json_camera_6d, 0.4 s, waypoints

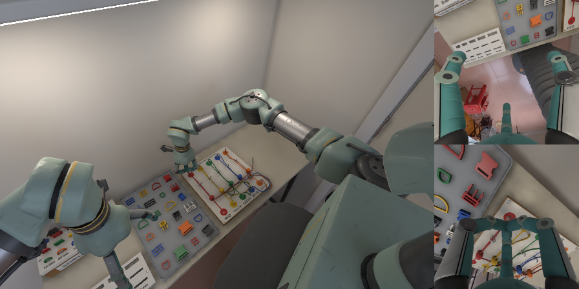R -135 114 880, 0 69 73, 71 -51 48, 0, tips 0 -9 133, 8 4 132, -5 3 134. L -205 223 433, 1 69 73, 62 -57 54, 142, tips 0 82 147, 71 -41 147, -71 -41 147. Base. Camera 1537, -1 -69 -73
{"right": {"position": [-0.135, 0.114, 0.880], "rotation": [-0.701, -0.520, 0.488, 0.714, -0.510, 0.481], "gripper": 0.000, "thumb": [0.000, -0.009, 0.133], "index": [0.008, 0.004, 0.132], "middle": [-0.005, 0.003, 0.134]}, "left": {"position": [-0.205, 0.223, 0.433], "rotation": [-0.784, -0.447, 0.430, 0.620, -0.572, 0.536], "gripper": 0.142, "thumb": [0.000, 0.082, 0.147], "index": [0.071, -0.041, 0.147], "middle": [-0.071, -0.041, 0.147]}, "base": [0.000, 0.000, 0.000]}

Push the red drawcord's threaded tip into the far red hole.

{"right": {"position": [-0.126, 0.124, 0.880], "rotation": [-0.700, -0.515, 0.495, 0.715, -0.512, 0.476], "gripper": 0.000, "thumb": [0.000, -0.004, 0.130], "index": [0.004, 0.002, 0.129], "middle": [0.001, -0.001, 0.129]}, "left": {"position": [-0.205, 0.223, 0.433], "rotation": [-0.784, -0.446, 0.431, 0.620, -0.572, 0.537], "gripper": 0.142, "thumb": [0.000, 0.082, 0.147], "index": [0.071, -0.041, 0.147], "middle": [-0.071, -0.041, 0.147]}, "base": [0.000, 0.000, 0.000]}
